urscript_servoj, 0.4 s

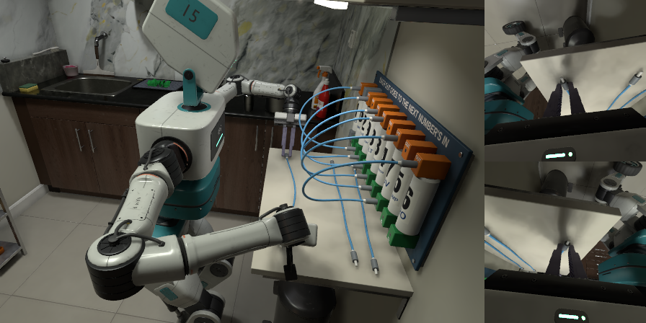R joints 106 84 -104 114 -49 70 -66, 371 -237 19, 1 69 -73, -100 1 0, 17. L joints 103 82 -96 114 -57 77 -60, 376 258 19, 0 -56 -83, 100 0 0, 17. Torso joints 267. Base. Camera 326 -859 582, -10 87 -48, 99 14 4
servoj([1.8527, 1.4637, -1.8187, 1.9942, -0.8513, 1.2269, -1.1504]) # right
rq_move(222) # right
servoj([1.7975, 1.4259, -1.6785, 1.9873, -0.9878, 1.3486, -1.0459]) # left
rq_move(222) # left
set_torso([0.267])
set_base([0.000, 0.000, 0.0000])

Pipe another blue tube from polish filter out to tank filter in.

servoj([2.0803, 1.2440, -1.8582, 2.2138, -1.1844, 1.4414, -0.6183]) # right
servoj([1.9904, 1.2418, -1.7444, 2.2015, -1.2466, 1.5506, -0.6100]) # left
set_base([0.000, 0.000, -0.0001])
